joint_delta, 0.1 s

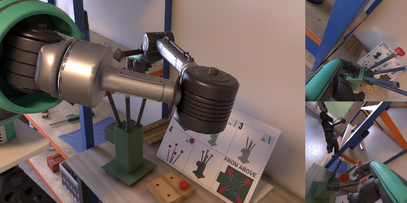R joints 70 59 -80 120 80 -39 -10, 426 -57 429, 17 16 -97, 38 90 21, 43, tips 15 18 124, 24 76 125, 7 76 126, -10 40 66, -21 40 59. L joints -1 69 -37 116 67 -15 91, 392 160 300, 13 -94 -33, -79 -30 54, 44, tips 14 -17 124, 24 -76 125, 6 -76 125, -10 -40 66, -22 -39 59. Torso joints 439. Base. Camera -284 -741 897, 66 58 -48, 66 -75 1

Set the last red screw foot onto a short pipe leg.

R463501485458428518585501t500500500i500500500m500500500r500500499l500499501 L500501500500501500499499t500500500r500500500l500500500
